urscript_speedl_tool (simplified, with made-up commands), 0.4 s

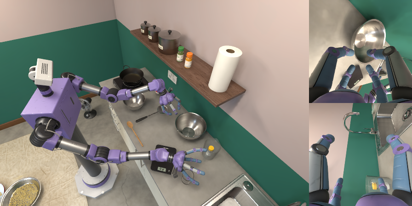R 298 1053 440, 96 1 -29, 19 74 65, 195, tips 0 -110 179, 109 0 179, 0 109 179, -109 0 179. L 166 1034 899, 52 81 -28, 84 -42 35, 60, tips 0 40 179, 40 0 179, 0 -40 179, -40 0 179. Camera 1248, 0 72 69, 100 0 0

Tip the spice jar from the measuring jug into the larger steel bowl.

right: speedl(in_tool([-0.020, 0.016, 0.047, 0.00, -0.03, 0.00]), a=5)
right: rq_move(0)
right: set_thumb([0.000, 0.000, 0.000])
right: set_index([0.000, 0.000, 0.000])
right: set_middle([0.000, 0.000, 0.000])
right: set_ring([0.000, 0.000, 0.000])
left: speedl(in_tool([0.000, 0.000, 0.000, 0.00, 0.00, 0.00]), a=5)
left: rq_move(177)
left: set_thumb([0.000, 0.000, 0.000])
left: set_index([0.000, 0.000, 0.000])
left: set_middle([0.000, 0.000, 0.000])
left: set_ring([0.000, 0.000, 0.000])
